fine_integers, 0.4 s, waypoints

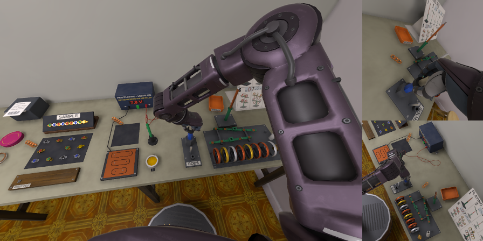R 438 10 128, -1 -1 -100, 51 -86 0, 21, tips 17 22 104, 20 56 105, 4 56 105, -8 34 53, -18 33 48. Base. Head 7 51. Camera 127 9 560, 63 8 -78, 13 -99 0
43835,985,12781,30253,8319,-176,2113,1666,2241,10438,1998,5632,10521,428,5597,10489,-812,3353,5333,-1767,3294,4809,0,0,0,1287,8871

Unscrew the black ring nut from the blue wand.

43831,1127,12862,23049,21394,-54,613,1268,4631,9643,1819,4275,10100,499,4507,10106,-812,3353,5133,-1761,3297,4502,-13,14,3,1285,8870
